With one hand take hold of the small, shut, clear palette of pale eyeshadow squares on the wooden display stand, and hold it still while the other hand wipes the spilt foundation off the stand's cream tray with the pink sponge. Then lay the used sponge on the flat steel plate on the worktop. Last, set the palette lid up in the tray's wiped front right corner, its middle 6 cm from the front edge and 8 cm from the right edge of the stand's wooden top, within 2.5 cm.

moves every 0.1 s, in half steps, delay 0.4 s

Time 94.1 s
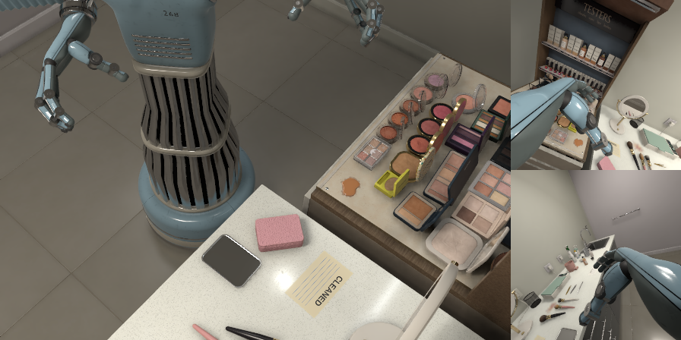C555 R429661401572549451444500417108t516523626i525655627m507655627r489656622l472656603e345651458 L533642427466547419406491534108t516477626i525345627m507345627r489344622l472344603e565657512

hold
R500504500 L500504500e502510493
R500516500e502528490 L499516499e502528479
R500532497e502548484 L500530497e501548469
R499546496e502558482 L499544496e501560469
R500554497e502562482 L500552497e501566469
R500544500500500500500e502550484 L500544500e499556473
R501536501e502542487 L500536500e498548477
R499536501e502542484 L499536501503500500500e499546476
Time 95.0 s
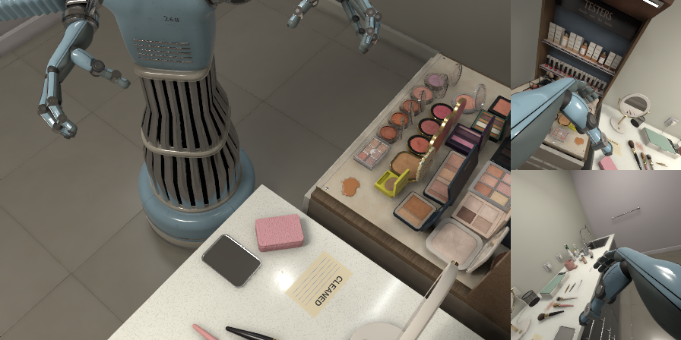C555 R429668401572549451444500417108t516523626i525655627m507655627r489656622l472656603e345660455 L533649427466547419406491534108t516477626i525345627m507345627r489344622l472344603e565667506

R499540499e502546484 L500540500e498550474
R500542500e503548483 L499540499500500500500e498552480
R501540501e503548480 L500542500e499548490
R500540503e503548480 L500542503e500546497
R500536503e505544482 L500538503e499542499
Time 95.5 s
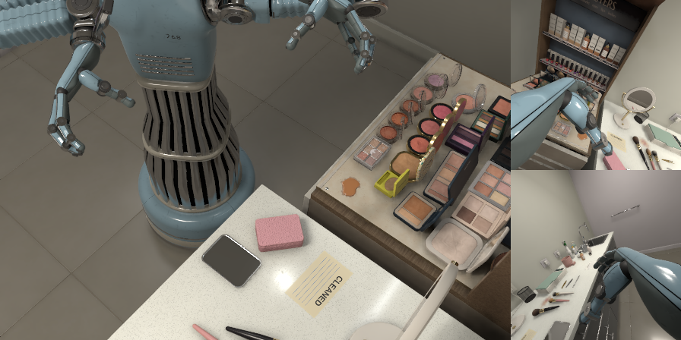C555 R429680400572549451444500417108t516523626i525655627m507655627r489656622l472656603e346674451 L533661426466548419406491534108t516477626i525345627m507345627r489344622l472344603e565682499

R500526503e506536480 L498528504e497536494
R500512503e505522487 L500512506
R501500504
L500498503497500500500
hold
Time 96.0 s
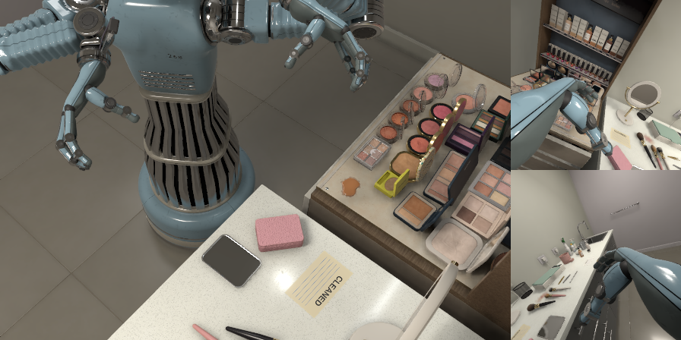C555 R429691401572549451444500417108t516523626i525655627m507655627r489656622l472656603e347686445 L533671427466548419406491534108t516477626i525345627m507345627r489344622l472344603e565694497

R499504499
hold
R506502500499498501500 L503504500503502497500t500492501i500512500m500512500r500512500l500506503
R519506496498496504500 L513508499507502493500t500490502l500509503e502506514
R538512491498490510500 L524516496512502489500t500489500i500512500m500512500r500512500l500512501e502508526
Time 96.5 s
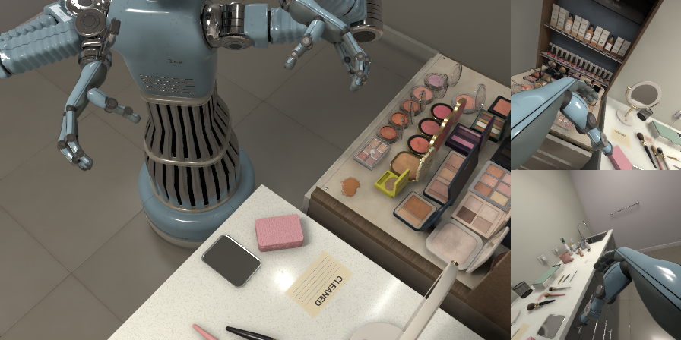C555 R430690401572549451444500417108t516523626i525655627m507655627r489656622l472656603e348687445 L533671427466547418406491534108t516477626i525345627m507345627r489344622l472344603e565695497

R560518490498486516500 L536524494516504482500t500488500i500512500m500512500r500512500l500511500e503516535
R574522488498482521500 L541528494519506477500t500490500i500512500m500512500r500512500l500511499e501516545
R582522485497480523500 L545530496522506477500t500492499i500512500m500512500r500512500l500511500e501512551
R582524485497478523500 L544532497522506477500t500494499i500505500m500505500r500505500l500504500e499510548
R585526486497478523500 L542532498522506474500t500493500i500504500m500504500r500504500l500503500e497510538
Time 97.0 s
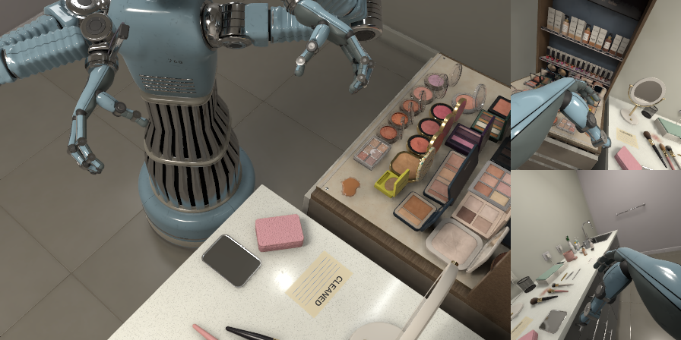C555 R435693400572553455449496414108t516523626i525655627m507655627r489656622l472656603e350687443 L537674427468555423407496535090t516466628i525359627m506359627r489358622l472357607e566697500

R588526486497478523500 L541532500522506474500t500500499i500501500m500501500l500502500
R588524486497478523500 L538534500522506474500t500495501i500506500m500504500
R587524487497478523500 L535534500522506474500t500495500i500501500m500501500
R587526487497478523500 L534534501522506474500
R588526486497478523500 L532534502523506475500t500497499
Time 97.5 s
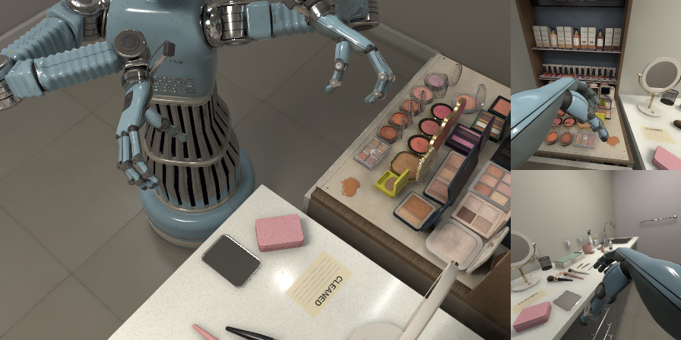C555 R461701396565568468471483406108t516523626i525655627m507655627r489656622l472656603e369686433 L551685426481578440410511543066t516455628i525373627m506372627r489372622l472370606e566701514

R588524486497478523500 L534534504523506475500t500498500i500502500m500501500
R588524486497478523500 L531534504522506474500i500499500m501500500
R588526486497478523500 L530536505521506475500i500499500m500499500
R584524487497480523500 L530534505522506477500m500499500
R577520488497480520500 L527532505520506478500
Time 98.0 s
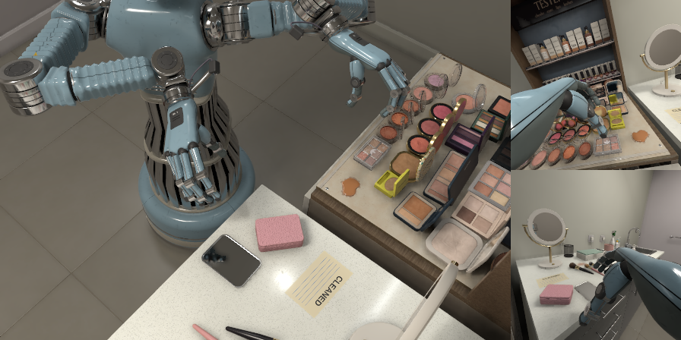C555 R483708393555580478494477403108t516523626i525655627m507655627r489656622l472656603e383685431 L561695427498591458417521551058t516449628i525374627m506374627r489373622l472370606e565703519

R563516491497484514500 L520526503516504482500
R541510494498490510500 L511518503512504486500
R521506496498494504500 L506510503506502492500
R509502497499498501500 L503504503502500496500
R503500500
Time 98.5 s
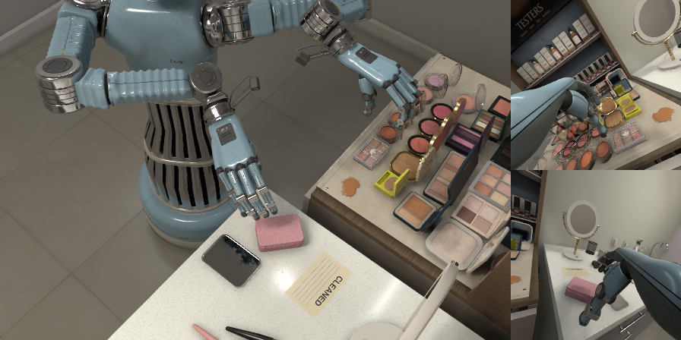C555 R507716389539591485520476405108t516523626i525655627m507655627r489656622l472656603e405683431 L571705429519596479426528561058t516448628i525374627m507373627r489373622l472370606e563704525

hold
hold
hold
hold
hold
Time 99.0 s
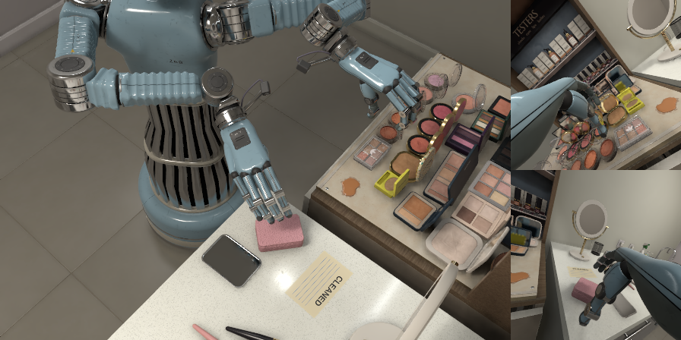C555 R510717389537592485523476406108t516523626i525655627m507655627r489656622l472656603e408683432 L572707430523596481428529563058t516448628i525374627m507373627r489373622l472370606e563704527

L499498501
hold
hold
L496510496503500503500
L493526487505500506500
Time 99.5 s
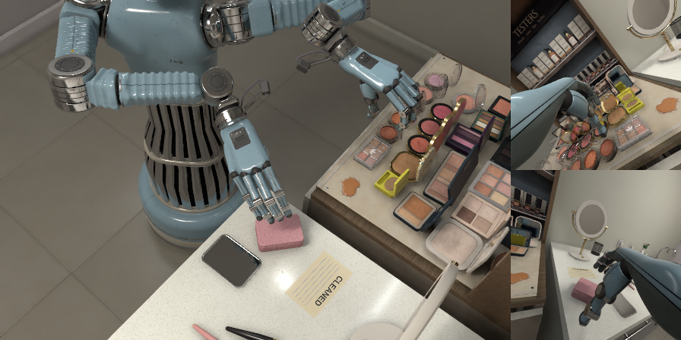C555 R510717389537592485523476406108t516523626i525655627m507655627r489656622l472656603e408683432 L572707430522596481428529563058t516448628i525374627m507373627r489373622l472370606e563704527

L491544479508500512500
L488556476511500514500
L489556477511500514500
L491552481510502513500
L495544489508502509500
